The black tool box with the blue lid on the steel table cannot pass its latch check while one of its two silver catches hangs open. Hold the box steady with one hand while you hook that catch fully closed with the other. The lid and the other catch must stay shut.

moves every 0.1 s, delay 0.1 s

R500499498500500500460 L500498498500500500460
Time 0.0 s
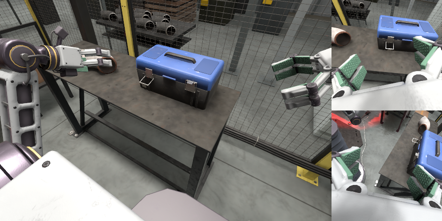C544 R570559333422558522528502596112e631578236 L441571382548547574587464467113e405627284

R499499504500502500460 L502501499500500501460
R498500514500504500460 L505507500501500502460
R495502527501507500460 L507513502501501503460
R493504537501510500460 L510518503501501504460
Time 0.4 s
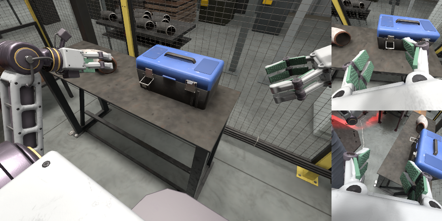C544 R568560340423558527534502594062e629577239 L442574383547548574588467466060e405628282

R492504543501512500460 L512522504501501505460
R491505548501513500460 L513524504502501506460
R491506550501514500471 L514524504502501506471
R491506550502514500500 L514525505502501506500
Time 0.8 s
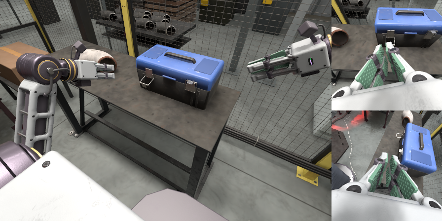C544 R565563361429558540550502586000e622575249 L448585385544550575590475464000e406629276

R490507549502514500500 L513525506502502506500
R489508550501515499500 L513525506501502506500
R489509550501515499500 L513524507501501506500
R489509548502515500500e477490523 L513524508502501506500
